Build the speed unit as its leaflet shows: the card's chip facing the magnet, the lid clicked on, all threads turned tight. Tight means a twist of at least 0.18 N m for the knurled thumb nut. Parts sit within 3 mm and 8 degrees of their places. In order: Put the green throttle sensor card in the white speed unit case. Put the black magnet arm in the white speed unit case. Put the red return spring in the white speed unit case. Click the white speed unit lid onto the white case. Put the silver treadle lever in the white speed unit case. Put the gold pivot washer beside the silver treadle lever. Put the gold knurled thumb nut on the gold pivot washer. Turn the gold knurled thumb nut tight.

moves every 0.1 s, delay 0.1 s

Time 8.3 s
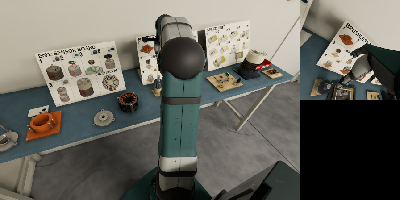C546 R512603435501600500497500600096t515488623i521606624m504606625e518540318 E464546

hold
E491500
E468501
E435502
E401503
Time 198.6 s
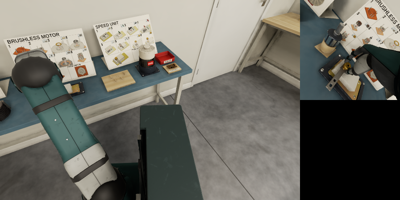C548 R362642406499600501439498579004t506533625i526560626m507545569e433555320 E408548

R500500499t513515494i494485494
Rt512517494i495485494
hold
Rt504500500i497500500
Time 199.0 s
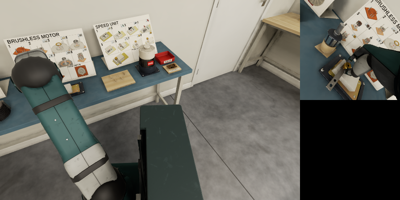C548 R362642405499600501439498579008t513530625i518563626m507545569e433555320 E408548

Rt502497500i498503500
Rt501495499i498504499
Rt499496499i501503499
R500500500t492499500i507501500
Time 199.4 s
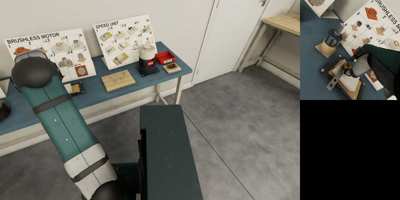C548 R362642405499600501439498579013t516528625i515567626m507545569e433555320 E408548

Rt487503500i513497500
Rt484507500i514493500
Rt490509500i509492500
R501500501t500511500i501490499
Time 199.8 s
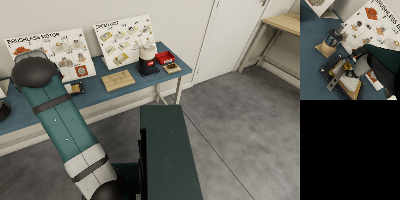C548 R362642405499600501439498579011t504528625i527565625m507545569e433555320 E408548

Rt510515498i494486496
R500500500t513516497i492484494
Rt514509499i493488496
Rt514509499
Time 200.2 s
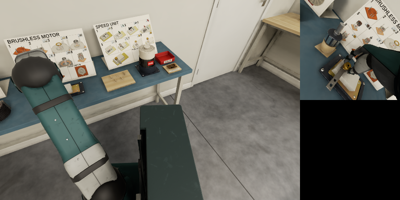C548 R363642405499600501439498579000t502537624i529558625m507545569e433555320 E408548

Rt514510498i493488495
Rt514512496
R499500499t514513495i494487494
Rt513515494i494486494
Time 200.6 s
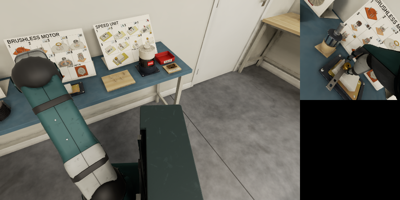C548 R362642405499600501439498579005t506533625i524561626m507545569e433555320 E408548

Rt512516494i495485494
Rt511517494
hold
Rt503499500i498502500
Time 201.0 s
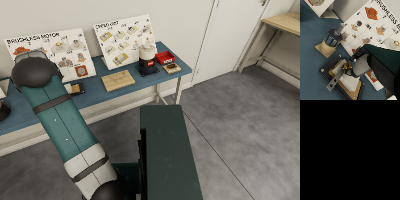C548 R362642405499600501439498579009t513530625i516563626m507545569e433555320 E408548

Rt502496500i499505500
Rt501496500
Rt495497500i504502500
R501500501t488501500i510499500
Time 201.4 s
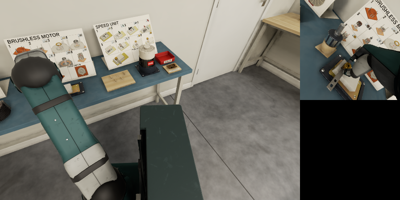C548 R362642405499600501439498579014t516527625i515567626m507545569e433555320 E408548

Rt484505500i514495500
Rt487508499i512493499
Rt497510499i505491499
Rt507513499i497487498
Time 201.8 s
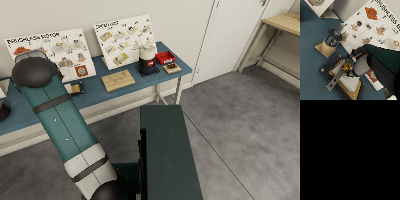C548 R362642405499600501439498579009t500530625i529564626m507545569e433555320 E408548

Rt512516498i492484496
Rt514510499i493488496
hold
Rt514510498i494489495
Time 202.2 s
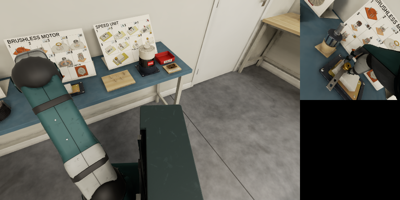C548 R362642405499600501439498579000t502536624i528558626m507545569e433555320 E408548

Rt514512496i494488494
Ri493487494
R500500499t514514495
R500500499t513516494i495485494
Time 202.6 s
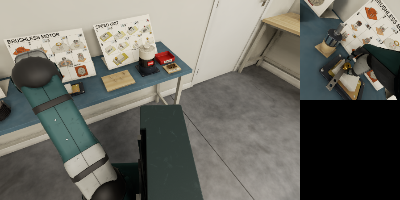C548 R362642405499600501439498579006t507532625i524561626m507545569e433555320 E408548

Ri496484494
Rt510518494
Rt503500500i497501500
Rt501497500i499503500
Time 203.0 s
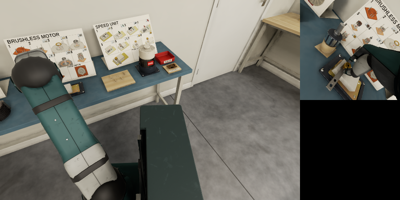C548 R362642405499600501439498579009t515530625i516564626m507545569e433555320 E408548

Rt501495500i500505500
Rt498496499i502503499
R500500500t491499500i508500500
Rt485504500i513496500
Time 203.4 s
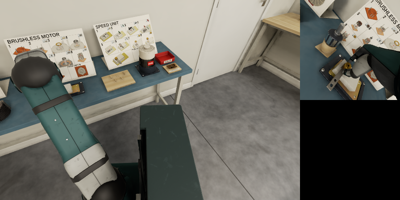C548 R362642405499600501439498579015t516526625i515568626m507545569e433555320 E408548

R500500501t485508500i514493500
Rt492509499i508492499
R501500500t502512499i499489498
Rt511515498i493485496
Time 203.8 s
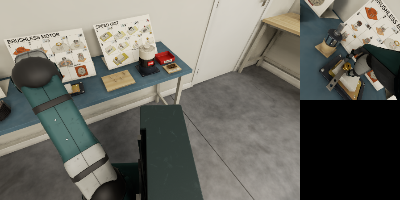C548 R362642405499600501439498579006t500532624i531562625m507545569e433555320 E408548

Rt513515498i492485495
Rt514509499i494488496
Rt514509498i494489495
Rt514510497i494488495
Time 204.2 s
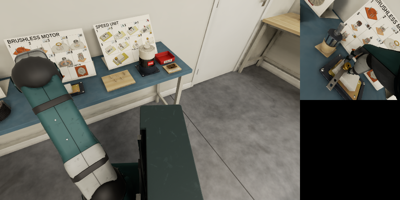C548 R363642405499600501439498579001t503536625i528558625m507545569e433555320 E408548

Rt513512496i493487494
Rt513513495i493487494
R499500499t513515495i494486494
Rt512516494i495485494
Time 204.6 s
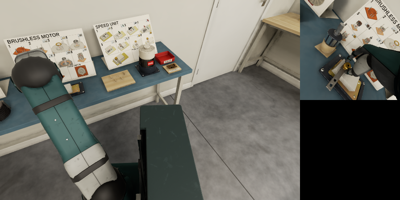C548 R363642405499600501439498579006t508532625i523562626m507545569e433555320 E408548

hold
Rt509518494
Rt503498500i498502500
Rt502495500i498505500
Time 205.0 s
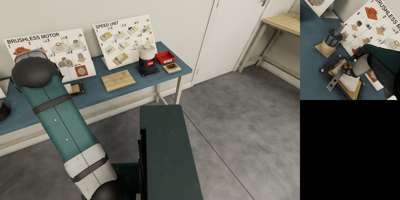C548 R362642405499600501439498579009t515530624i516564625m507545569e433555320 E408548

Rt500495500i500504500
Rt494498500i505502500
Rt488502500i512498500
R501500501t484507500i514494500
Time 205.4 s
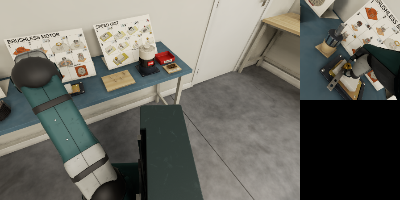C548 R362642405499600501439498579016t515526625i516568625m507545569e433555320 E408548

Rt489508500i511492500
Rt498510499i503490499
Rt508514499i495487497
Rt512516498i491484495
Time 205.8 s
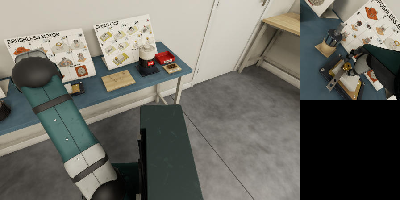C548 R363642405499600501439498579004t500533625i531560626m507545569e433555320 E408548

Rt514510499i493489496
hold
Rt514510497i495488495
Rt513512496i494488494
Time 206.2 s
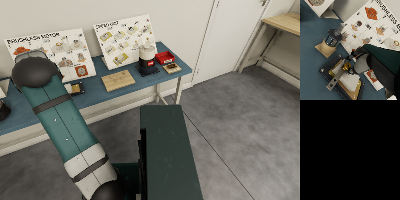C548 R362642405499600501439498579003t504534625i527559626m507545569e433555320 E408548

Rt513513495i494487494
Rt513515495i494486494
R500500499t512516494i495485494
hold
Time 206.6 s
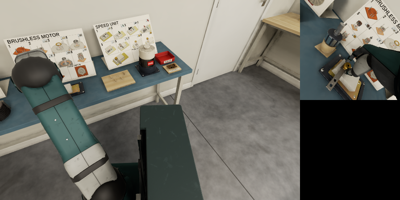C548 R362642405499600501439498579007t510531625i522562626m507545569e433555320 E408548

Rt509518494
Rt503499500i498501500
Rt501496500i498504500
Rt501495500i499504500
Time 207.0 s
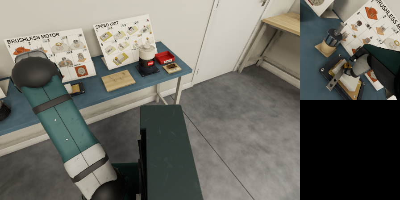C548 R362642405499600501439498579009t516530625i516564626m507545569e433555320 E408548

Rt497497500i503503500
Rt490500500i510500500
Rt485505500i514495500
Rt485508500i513492500
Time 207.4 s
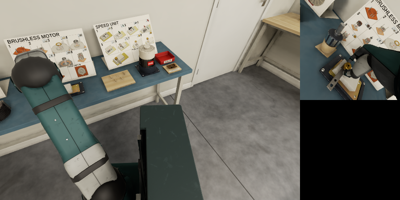C548 R362642405499600501439498579016t512526625i519568626m507545569e433555320 E408548

Rt494509499i506491499
Rt504513499i497488498
Rt512515497i492485495
Rt515510499i493488496
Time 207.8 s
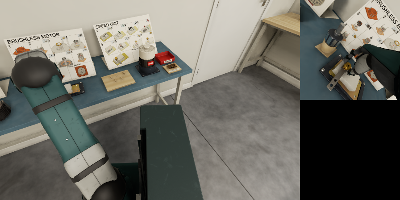C548 R362642405499600501439498579001t501535624i530558625m507545569e433555320 E408548

Ri494489496
Rt514510498
R500500500t513512497i494488495
Rt513513496i493487494
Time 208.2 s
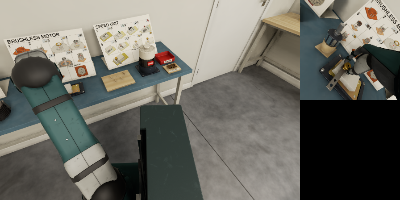C548 R362642405499600501439498579003t505534625i527559626m507545569e433555320 E408548

Rt513514495
Rt513516494i495486494
Ri496484494
Rt510518494
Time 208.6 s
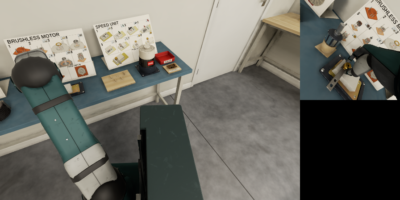C548 R362642405499600501439498579008t511531625i521563626m507545569e433555320 E408548

Rt503500499i496500499
Rt501497500i499503500
Rt500495500i499505500
Rt498497500i501503500
